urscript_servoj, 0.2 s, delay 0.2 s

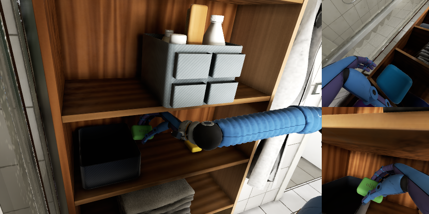R joints 141 37 -100 125 -141 54 -54, 678 88 1124, 43 66 -62, 85 -7 52, 54, tips 14 9 146, 23 78 142, 6 78 142, -10 79 137. L joints -31 8 -4 111 25 45 61, 358 249 423, 87 -46 15, -41 -87 -27, 116, tips 15 27 139, 23 -111 142, 6 -111 142, -11 -112 137. Torso joints 153. Camera 105 286 1512, 83 -37 -42, -37 -92 8
servoj([2.4524, 0.6376, -1.7414, 2.1746, -2.4617, 0.9463, -0.9420]) # right
rq_move(137) # right
set_thumb([0.014, 0.009, 0.146]) # right
set_index([0.023, 0.078, 0.142]) # right
set_middle([0.006, 0.078, 0.142]) # right
set_ring([-0.010, 0.079, 0.137]) # right
servoj([-0.5376, 0.1319, -0.0712, 1.9355, 0.4391, 0.7814, 1.0698]) # left
rq_move(0) # left
set_thumb([0.015, 0.027, 0.139]) # left
set_index([0.023, -0.111, 0.142]) # left
set_middle([0.006, -0.111, 0.142]) # left
set_ring([-0.011, -0.112, 0.137]) # left
set_torso([0.153])

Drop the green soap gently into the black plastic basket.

servoj([2.4455, 0.5226, -1.7429, 2.1364, -2.5385, 0.9496, -0.9584]) # right
rq_move(168) # right
set_thumb([0.018, 0.045, 0.145]) # right
set_index([0.021, 0.054, 0.136]) # right
set_middle([0.006, 0.063, 0.138]) # right
set_ring([-0.010, 0.075, 0.136]) # right
